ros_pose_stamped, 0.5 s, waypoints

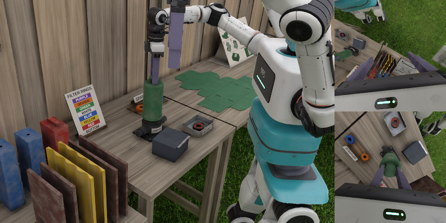R 500 -294 267, 0 0 -100, -18 98 0, 41. L 448 240 573, 0 0 -100, 0 100 0, 128. Base. Camera 477 962 822, -3 -87 -49, -100 0 6
right_pose: {position: {x: 0.4995, y: -0.2940, z: 0.2667}, orientation: {x: -0.091, y: 0.996, z: -0.001, w: 0.002}}
right_gripper: {position: 0.0408}
left_pose: {position: {x: 0.4480, y: 0.2400, z: 0.5731}, orientation: {x: 0.000, y: 1.000, z: 0.000, w: 0.001}}
left_gripper: {position: 0.1280}
base: {forward: 0.0000, left: 0.0000, turn_left: 0.000}

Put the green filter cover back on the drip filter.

right_pose: {position: {x: 0.4996, y: -0.2940, z: 0.2617}, orientation: {x: -0.099, y: 0.995, z: 0.000, w: 0.003}}
right_gripper: {position: 0.0309}
left_pose: {position: {x: 0.4476, y: 0.2404, z: 0.5731}, orientation: {x: 0.000, y: 1.000, z: 0.000, w: 0.001}}
